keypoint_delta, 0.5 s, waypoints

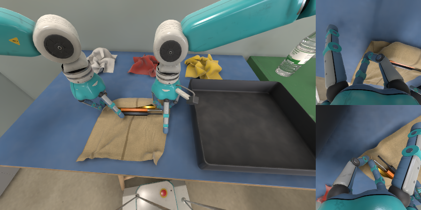R 24 328 251, -1 100 -1, -100 -1 2, 1, tips 0 -7 125, 96 0 108, 0 8 125, -92 0 112. L -188 316 242, 1 100 0, 44 0 90, 0, tips 0 4 124, 83 0 119, 0 -3 127, -83 0 118. Base. Head -9 52. Camera 344, 0 78 62, 100 0 0

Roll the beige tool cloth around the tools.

R504503500496499500505499500t500517489i495500504m500476484r502500502 L500500500t500484490i498500501m500527483r505500502 B500500500
